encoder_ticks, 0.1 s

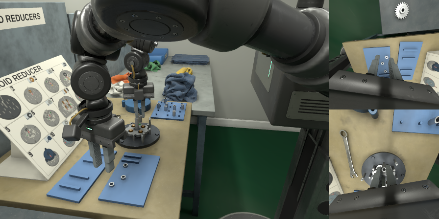R joints 106 -1 -119 84 -62 19 68, 541 -27 918, 0 0 -100, -95 -31 0, 12. L joints 117 40 -126 105 -67 15 45, 520 330 967, 0 0 -100, 96 -29 0, 26. Torso joints 721. Base. Camera 300 713 1306, 17 -89 -43, -98 -19 0
3250,2035,691,3004,1343,2259,2820,12,3378,2498,611,3238,1281,2219,2559,26,721,0,0,2048

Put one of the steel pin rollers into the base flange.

3243,2035,689,3002,1345,2252,2819,6,3378,2498,611,3238,1281,2219,2559,26,721,0,0,2048
